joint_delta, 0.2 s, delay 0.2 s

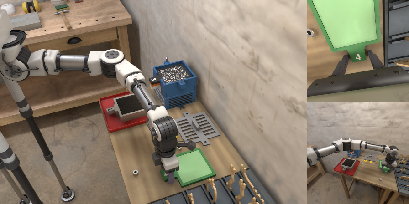R joints 3 87 96 70 -89 -83 -84, 737 -381 17, 0 0 -100, 20 -98 0, 60. Torso joints 687. Base. Camera 653 -978 865, 7 76 -65, 99 -14 -6

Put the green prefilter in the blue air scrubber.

R501497501498503503500500
